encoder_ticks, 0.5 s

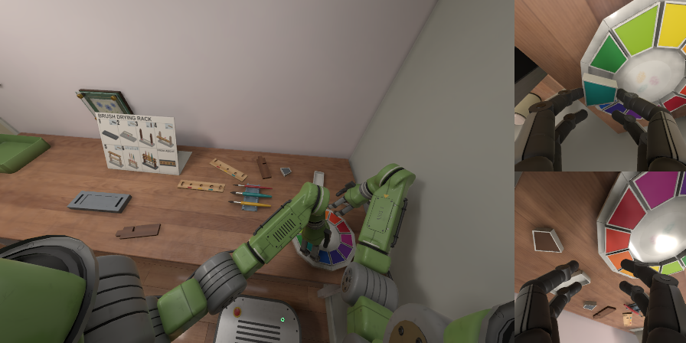R joints 21 -9 62 64 146 142 -30, 526 -278 91, 22 28 -93, -80 61 0, 60, tips 18 -38 146, 18 38 146, -18 37 146, -18 -38 146. L joints -45 -12 73 48 150 133 -33, 337 -177 77, -19 -27 -95, 82 -57 0, 43, tips 18 29 147, 18 -30 147, -18 -27 146, -18 26 146. Torso joints 652. Base. Camera 111 8 716, 66 8 -75, 12 -99 0
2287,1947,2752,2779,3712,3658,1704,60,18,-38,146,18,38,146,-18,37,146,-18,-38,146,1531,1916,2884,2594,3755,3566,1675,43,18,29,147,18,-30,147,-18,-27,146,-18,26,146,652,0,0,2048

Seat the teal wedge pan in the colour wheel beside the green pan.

2288,1947,2752,2779,3712,3659,1703,60,18,-38,146,18,38,147,-18,37,146,-18,-38,146,1535,1924,2845,2598,3804,3528,1669,28,18,27,146,18,-27,147,-18,-27,146,-18,26,146,652,0,0,2048
